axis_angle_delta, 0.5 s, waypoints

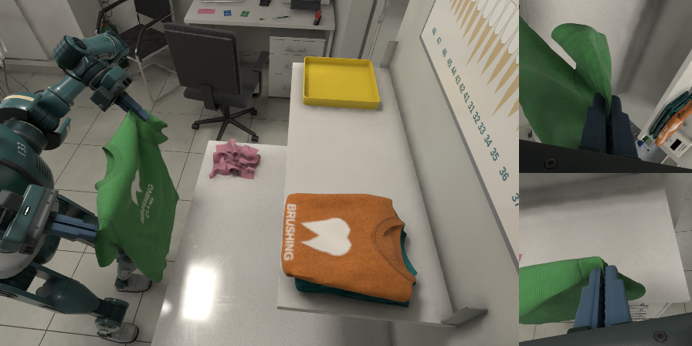R 415 -178 1271, 78 10 -62, 12 -99 0, 3. L 422 151 1272, 69 -25 -68, 70 -1 71, 3. Base. Camera 761 -440 1813, -4 62 -78, 100 6 0

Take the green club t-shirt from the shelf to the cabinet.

right position: 1.5 0.0 -5.6; rotation: -0.16 0.99 0.06 5.8; gripper: 0.3
left position: 1.3 0.1 -5.6; rotation: 0.03 1.00 0.00 4.4; gripper: 0.4
